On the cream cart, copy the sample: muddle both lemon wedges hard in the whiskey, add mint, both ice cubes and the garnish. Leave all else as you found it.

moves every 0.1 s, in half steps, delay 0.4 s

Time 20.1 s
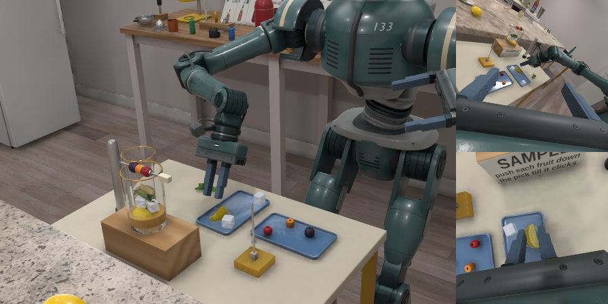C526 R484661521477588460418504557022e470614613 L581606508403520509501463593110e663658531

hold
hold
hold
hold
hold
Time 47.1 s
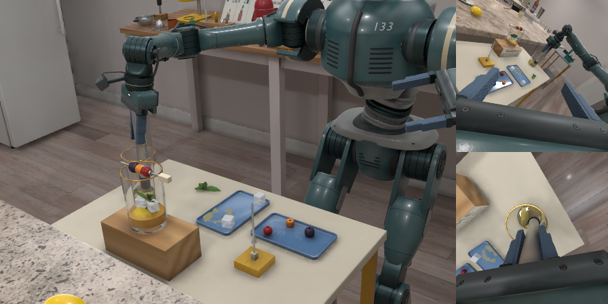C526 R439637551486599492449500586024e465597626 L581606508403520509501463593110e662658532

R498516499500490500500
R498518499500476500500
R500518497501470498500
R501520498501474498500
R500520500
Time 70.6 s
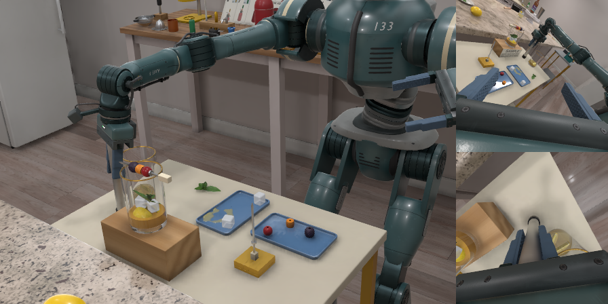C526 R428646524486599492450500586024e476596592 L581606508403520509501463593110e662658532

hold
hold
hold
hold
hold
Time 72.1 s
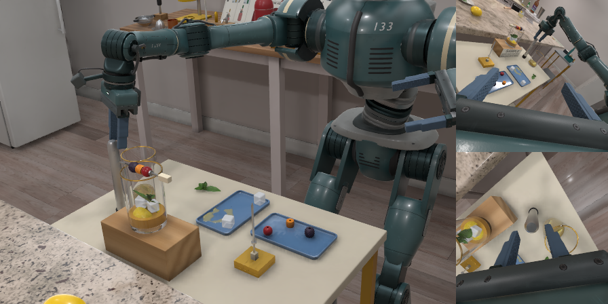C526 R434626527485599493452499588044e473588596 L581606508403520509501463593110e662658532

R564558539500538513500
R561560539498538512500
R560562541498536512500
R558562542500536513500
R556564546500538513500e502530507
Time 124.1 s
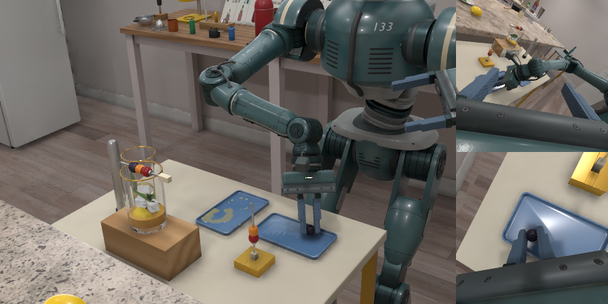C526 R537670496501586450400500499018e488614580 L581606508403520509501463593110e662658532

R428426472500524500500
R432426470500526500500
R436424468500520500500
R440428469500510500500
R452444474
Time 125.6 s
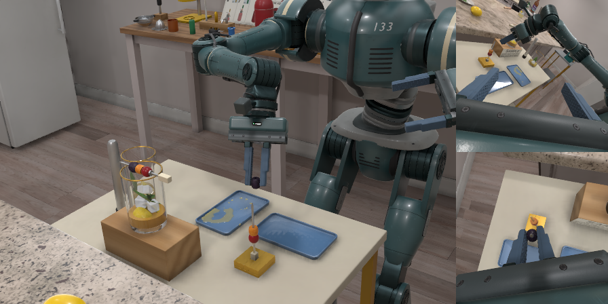C526 R508633483490586451402500520018e485594579 L581606508403520509501463593110e662658532

R492504472
R493504477
R497510487
R501514496
R497518500
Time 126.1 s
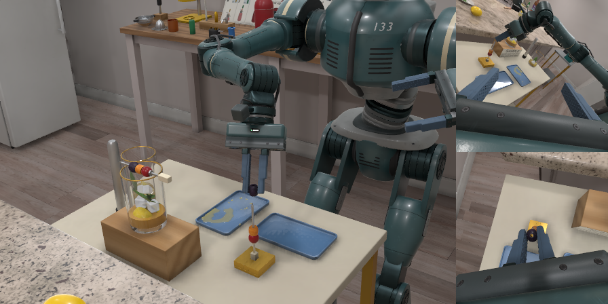C526 R506634476490586451402500520018e489594575 L581606508403520509501463593110e662658531

R497518500
hold
hold
R500500500
hold
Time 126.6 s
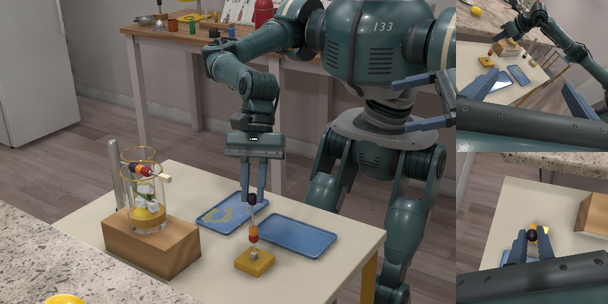C526 R505638474490586451402500520018e491595573 L581606508403520509501463593110e662658531

R500504500
R500516500
R500530500
R500540500
R500540500
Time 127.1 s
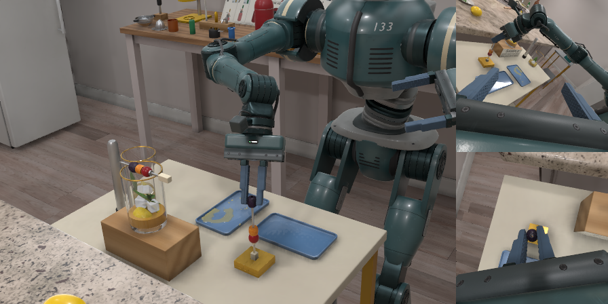C526 R505639474490586450402500520018e491596573 L581606508403520509501463593110e662658532

R500534500
R500524500500500500510
R500512500
hold
hold
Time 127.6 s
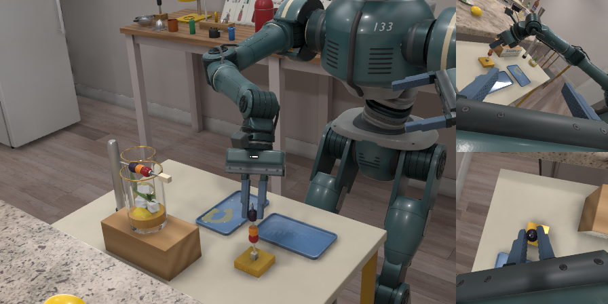C526 R505647474490586451402500520018e491600574 L581606508403520509501463593110e662658532

hold
R501490498
R500482497
R500478497
R500480497
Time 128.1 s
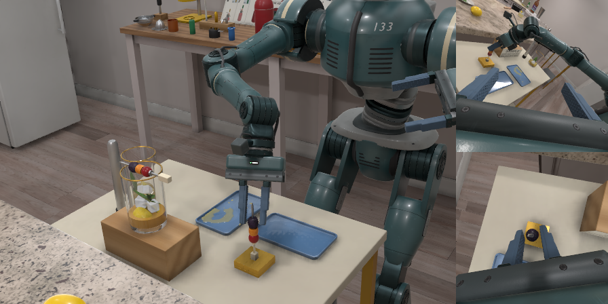C526 R505650474490586451402500520028e491602574 L581606508403520509501463593110e662658532

R501486498
hold
hold
R500500500500500500481
hold
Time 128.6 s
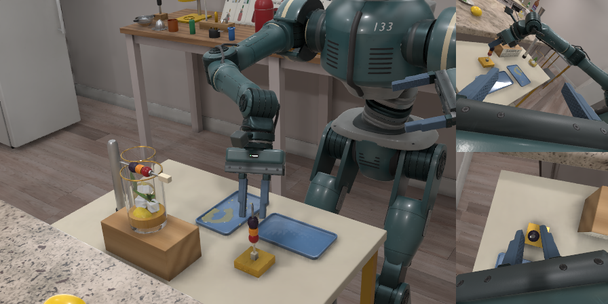C526 R505645473490586450402500520028e492600573 L581606508403520509501463593110e662658532

hold
hold
hold
hold
R500502500
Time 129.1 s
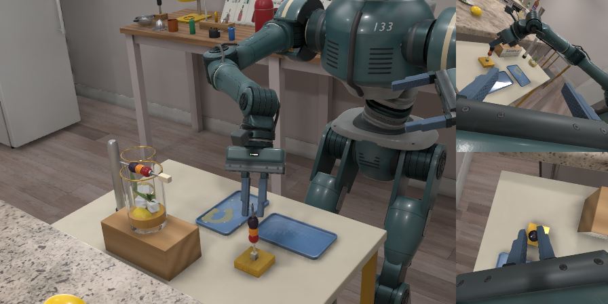C526 R506645473490586451402500520014e492599573 L581606508403520509501463593110e662658532

R500508500
R499514502
R499520502
R497524500
R497524500
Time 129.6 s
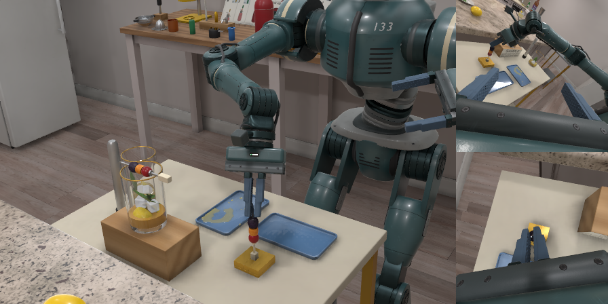C526 R506645473490586450402500520008e492599573 L581606508403520509501463593110e662658532

hold
R499524502
hold
R497522500504500498506
R497510500504502498500
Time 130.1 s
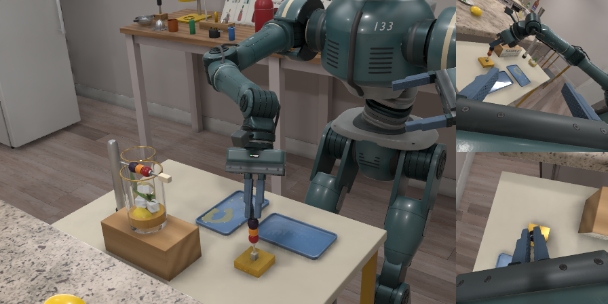C526 R506646473490585449402500520008e492600573 L581606508403520509501463593110e662658532

R497498500503506500500
R500492500496514502500
R500490503490524502500
R499492504489532504500
R499494504488536505500
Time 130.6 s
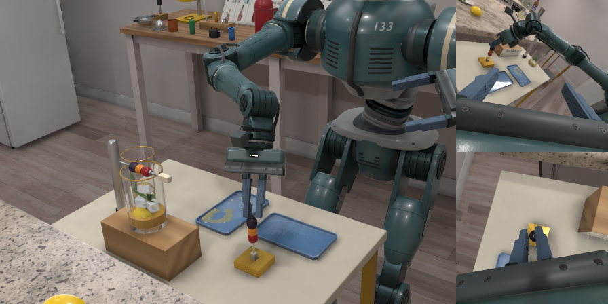C526 R505646474490586450402500521014e492600573 L581606508403520509501463593110e662658532

R502494504488536505500
R502494504489534507500
R502496504491526505500
R503496503493518505500
R499498502496510502500
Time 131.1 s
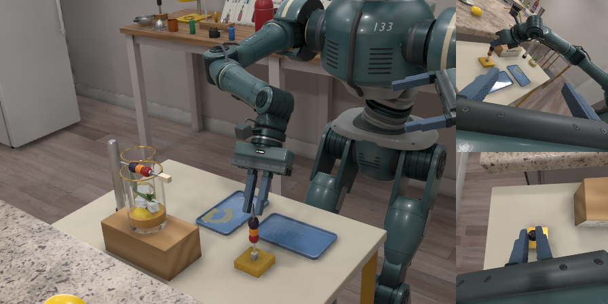C526 R505644474473581447411500546014e492599573 L581606508403520509501463593110e662658531

R500500500
hold
R500500500500500500486
R500500500
hold
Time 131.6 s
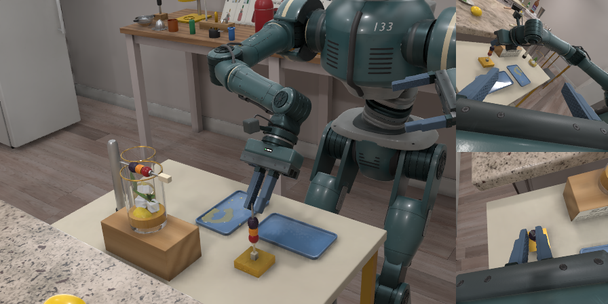C526 R506643475461576448421501561014e494599571 L581606508403520509501463593110e662658531

hold
hold
hold
hold
R500482500
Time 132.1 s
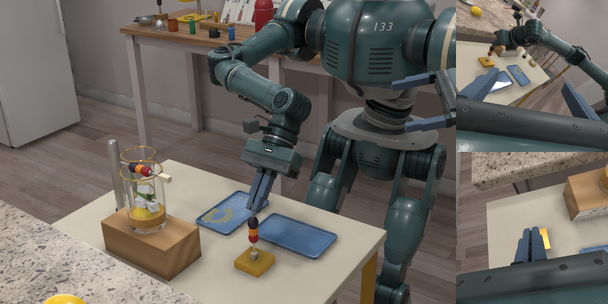C526 R506643475461576448421501561002e494599571 L581606508403520509501463593110e662658531

R500462500503500500500
R498452506506496502500
R493456515511490506500
R483462527515482510500
R474470538521476512500
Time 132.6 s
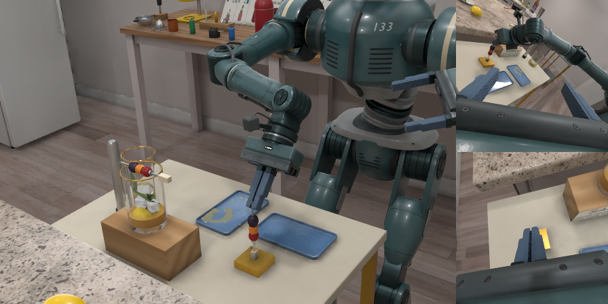C526 R506640475461576448421501561002e494598571 L581606508403520509501463593110e662658532

R470478543524474515500
R472482544526474516500
R473484543526474516500
R471486541525474513500
R471488541525474513500
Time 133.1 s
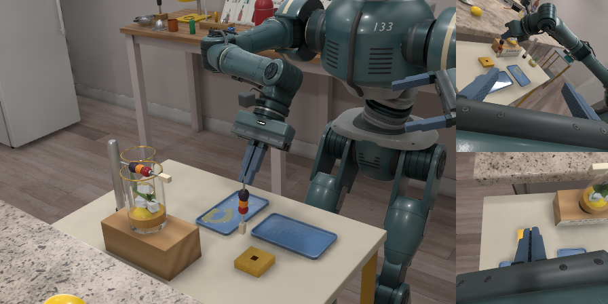C526 R501630482462580453413486548002e490591574 L581606508403520509501463593110e662658532

R474490541524474515500
R473490540524474515500
R473492540524474515500
R473492540524474515500
R474494538524474515500
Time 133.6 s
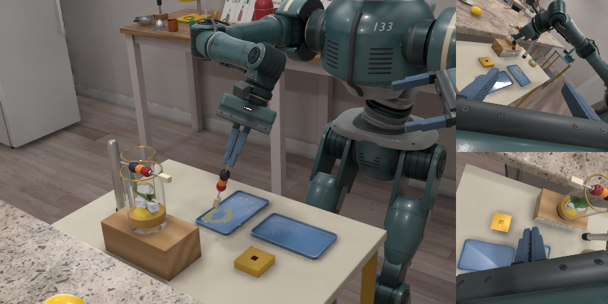C526 R494626493460584463408465519002e484585581 L581606508403520509501463593110e662658532

R474496538525474513500
R474496538525474513500
R471496538524474515500
R474496538524474515500
R474498538526476516500
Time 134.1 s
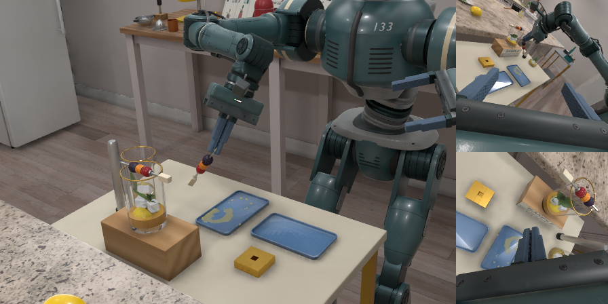C526 R486624504457586471413452487002e480581587 L581606508403520509501463593110e662658532

R472498537526476516500
R472498537524474515500
R472500537524474515500
R472502537524474515500
R472500537524474515500
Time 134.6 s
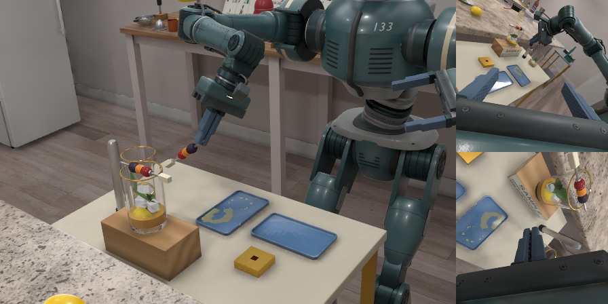C526 R479624514451585480428447455002e476578593 L581606508403520509501463593110e662658532

R472502537524474515500
R472502537524474515500e492486529
R472504537525476513500
R471504538525476513500
R471506538524474515500
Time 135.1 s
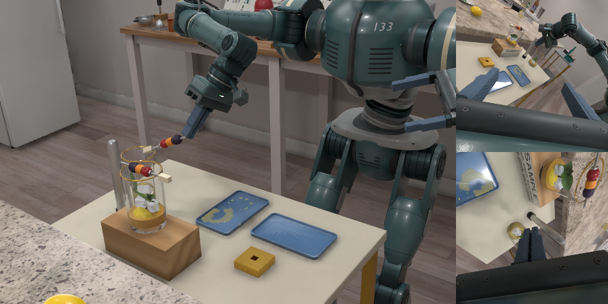C526 R471624524443581486450452428002e473575600 L581606508403520509501463593110e662658532

R471508538524474515500
R471510538526474516500
R470510537526474516500
R468514539524474515500
R468518539524474515500
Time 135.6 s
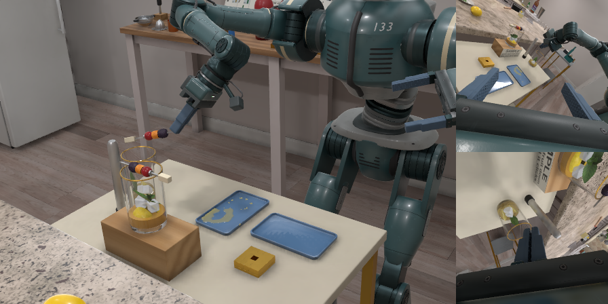C526 R463625535436576489476466409002e471573609 L581606508403520509501463593110e662658531

R471524538524476515500
R475530534523476513500
R481530523518480512500
R487526513514486509500
R495516506507492504500
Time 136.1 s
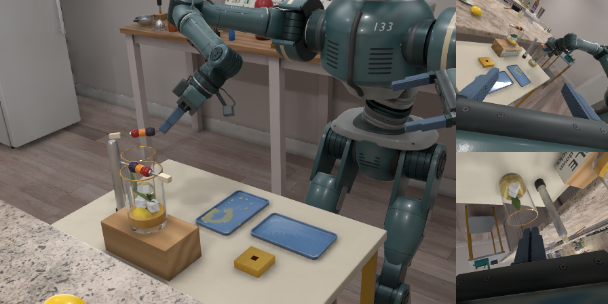C526 R455629545428569488504487401002e468574619 L581606508403520509501463593110e662658531

hold
hold
hold
R500518500
R500534500
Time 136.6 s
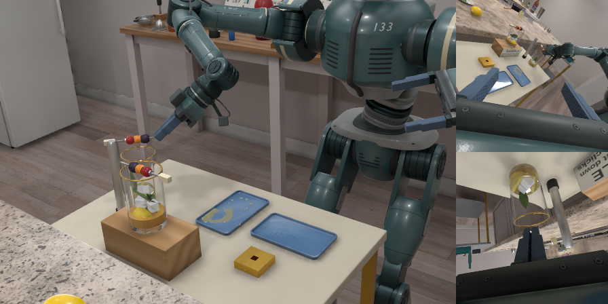C526 R451635550425565486518500402002e467576624 L581606508403520509501463593110e662658531

R500534500
R500524500
R500518500
R500516500500500500514
R500512500
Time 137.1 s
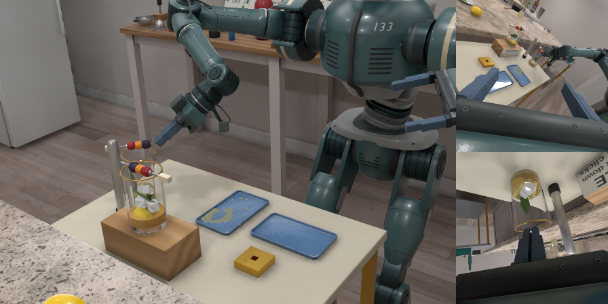C526 R451640550425565486518500402002e467577623 L581606508403520509501463593110e662658531

R500504500
hold
hold
hold
R512492502
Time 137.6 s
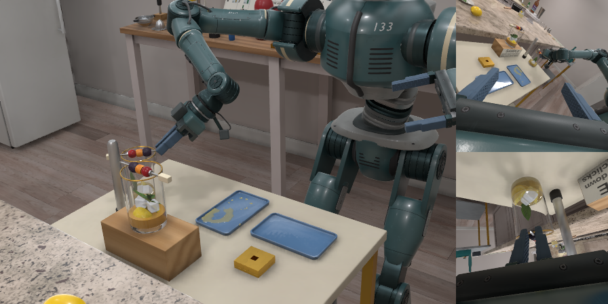C526 R451644550425565486518500402016e466580622 L581606508403520509501463593110e662658531

R525484505500500500540
R533478507500500500540e504482495
R539472506500500500540
R548458508
R559444510
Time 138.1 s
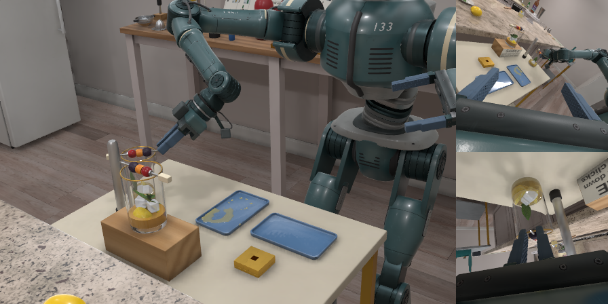C526 R453643550425565486518500402016e466579622 L581606508403520509501463593110e662658531

R564436511
R564436511
R552450509
R536464506e514464489
R516482503
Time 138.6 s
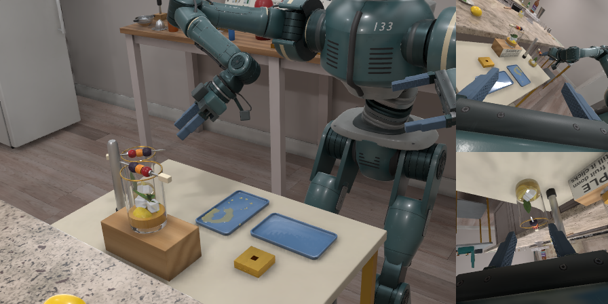C526 R466632552425565486518500402060e468574620 L581606508403520509501463593110e662658532

hold
hold
hold
R500500500
hold
